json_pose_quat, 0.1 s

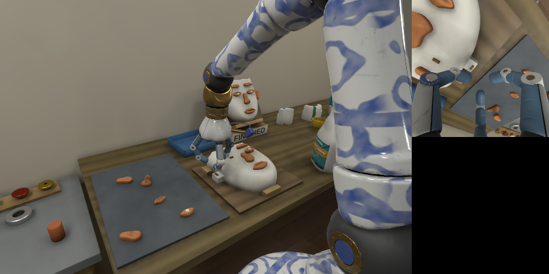R 464 -96 73, 2 0 -100, -1 100 0, 35, tips 0 -26 133, 22 13 132, -22 13 133. Base. Camera 43 309 431, 68 -60 -42, -66 -75 1
{"arm": {"position": [0.464, -0.096, 0.073], "rotation": [0.010, -0.004, 1.000, -0.001], "gripper": 0.035, "thumb": [0.000, -0.026, 0.133], "index": [0.022, 0.013, 0.132], "middle": [-0.022, 0.013, 0.133]}, "base": [0.000, 0.000, 0.000]}

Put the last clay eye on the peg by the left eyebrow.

{"arm": {"position": [0.456, -0.060, 0.063], "rotation": [0.004, -0.187, 0.982, 0.001]}}
